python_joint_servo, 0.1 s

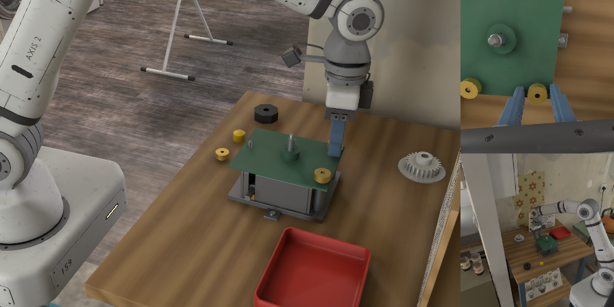R joints -21 26 90 0 64 16, 578 204 946, 0 0 -100, -10 99 0, 34. Torso joints 385. Base. Camera 641 -534 1412, -27 78 -56, 95 33 0
arm.servo_j([-0.375, 0.449, 1.579, 0.001, 1.114, 0.272])
arm.gripper.move(0.034)
torso.move(0.385)
base.move(0.000, 0.000, 0.000)

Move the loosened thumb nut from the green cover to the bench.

arm.servo_j([-0.375, 0.449, 1.579, 0.001, 1.114, 0.271])
arm.gripper.move(0.001)
